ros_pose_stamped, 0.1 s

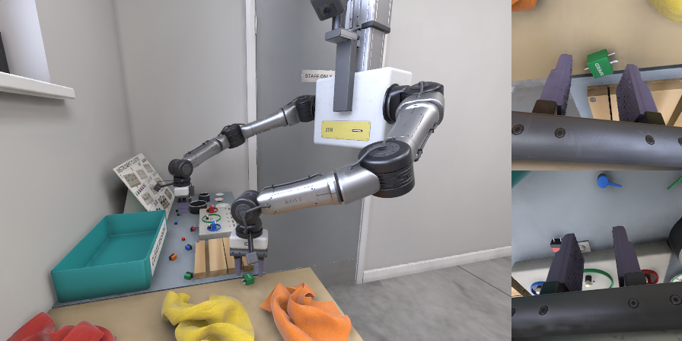R 606 -389 923, 1 -1 -100, -40 -92 0, 33. L 592 78 900, 0 1 -100, 74 -67 0, 47. Base. Camera 900 532 1292, -58 -79 -22, -81 59 -1
right_pose: {position: {x: 0.6059, y: -0.3891, z: 0.9235}, orientation: {x: 0.979, y: -0.206, z: 0.006, w: 0.003}}
right_gripper: {position: 0.0327}
left_pose: {position: {x: 0.5919, y: 0.0784, z: 0.9000}, orientation: {x: -0.914, y: -0.406, z: 0.000, w: 0.003}}
left_gripper: {position: 0.0474}
base: {forward: 0.0000, left: 0.0000, turn_left: 0.000}

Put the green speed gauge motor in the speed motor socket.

right_pose: {position: {x: 0.6060, y: -0.3888, z: 0.9233}, orientation: {x: 0.979, y: -0.206, z: 0.006, w: 0.004}}
left_pose: {position: {x: 0.5922, y: 0.0734, z: 0.9070}, orientation: {x: -0.978, y: -0.207, z: -0.001, w: 0.003}}
left_gripper: {position: 0.0444}
base: {forward: -0.0001, left: -0.0001, turn_left: 0.000}
